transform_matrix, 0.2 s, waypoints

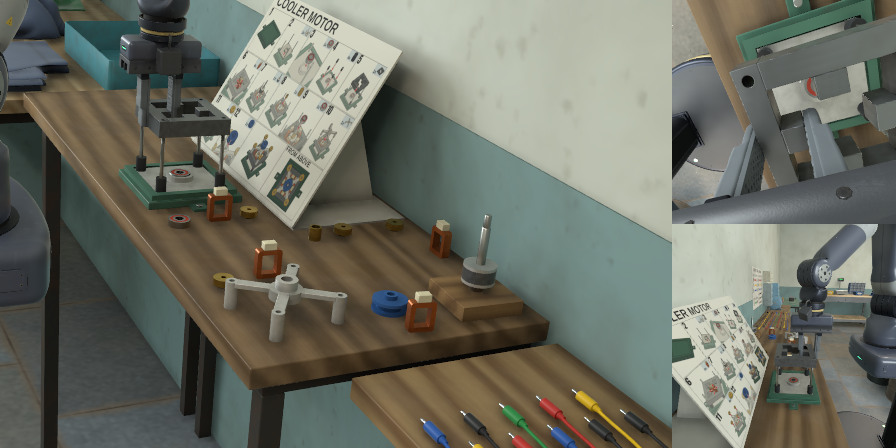R 401 245 939, -1 0 -100, 100 1 -1, 33. Camera -128 -1303 1442, 45 81 -37, 89 -44 10
matrix: -0.014 1.000 -0.006 0.401 1.000 0.014 0.005 0.245 0.005 -0.006 -1.000 0.939; gripper: 0.033

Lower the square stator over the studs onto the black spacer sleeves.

matrix: -0.014 1.000 0.010 0.401 1.000 0.014 0.004 0.245 0.004 0.010 -1.000 0.938; gripper: 0.000
